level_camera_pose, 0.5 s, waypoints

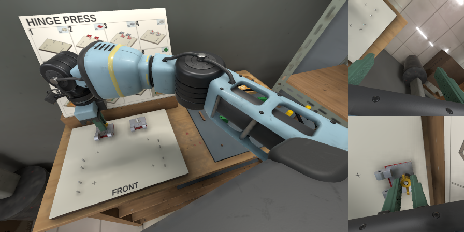R -255 366 287, 0 100 0, -33 0 95, 18. L -394 177 38, 0 100 -1, -65 0 -76, 110. Base. Head -25 48. Camera 419, 0 74 67, 100 0 0
R436592322500600500467500595018 L402544259500600499435500424110 B500500500 E500500

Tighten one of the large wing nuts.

R436592322501600500509500600033
